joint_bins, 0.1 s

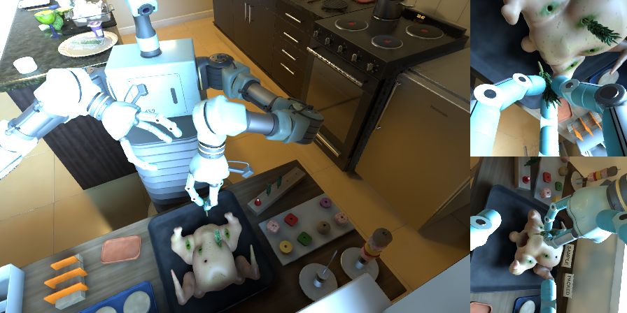R joints 92 29 -53 129 -120 89 -116, 397 42 281, 28 74 -62, 89 3 45, 100, tips 0 -58 147, 50 29 147, -50 29 147. L joints 87 35 -61 111 -138 127 42, 499 121 164, 23 -21 -95, 95 25 18, 8, tips 0 12 146, 11 -6 146, -11 -6 146. Torso joints 288. Base. Camera 883 160 739, -67 7 -74, 15 99 -4

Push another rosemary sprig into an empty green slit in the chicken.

128 128 128 128 128 128 128 180 128 128 128 128 128 128 128 128 128 130 117 124 112 127 123 122 0 128 128 128 128 128 128 128 128 128 128 128 128 128
